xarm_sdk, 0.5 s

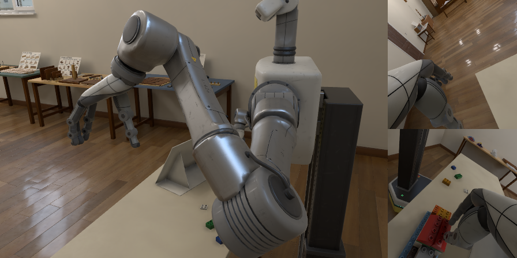R 235 -662 136, -10 2 -100, 21 98 0, 7, tips 16 34 134, 17 67 135, 7 47 80, -11 44 72. L 402 448 667, 0 0 -100, -100 0 0, 104, tips 9 10 133, 25 -112 135, 6 -113 135, -11 -113 131. Base. Camera 75 1019 917, 23 -91 -34, -97 -24 -2
right.set_servo_cartesian([235.2, -662.1, 136.3, 179.8, -5.6, 168.0])
right.set_gripper_position(55)
right.move_thumb(15.8, 34.1, 134.3)
right.move_index(17.0, 66.9, 135.0)
right.move_middle(6.7, 47.2, 80.3)
right.move_ring(-10.6, 43.6, 71.6)
left.set_servo_cartesian([402.4, 448.1, 667.1, -179.9, -0.1, -90.0])
left.set_gripper_position(850)
left.move_thumb(8.8, 10.0, 133.1)
left.move_index(24.9, -112.4, 134.9)
left.move_middle(6.5, -112.6, 135.3)
left.move_ring(-11.3, -113.2, 131.3)
base.move(0.0, 0.0, 0.0)

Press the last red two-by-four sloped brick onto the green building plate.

right.set_servo_cartesian([235.8, -662.1, 133.4, 179.8, -5.6, 168.0])
right.set_gripper_position(57)
right.move_thumb(15.6, 33.9, 134.4)
right.move_index(16.9, 67.3, 135.0)
right.move_middle(6.7, 47.1, 80.8)
right.move_ring(-10.6, 43.6, 72.2)
left.set_servo_cartesian([402.3, 448.1, 667.1, -179.9, -0.1, -90.0])
base.move(-0.2, 0.0, 0.0)
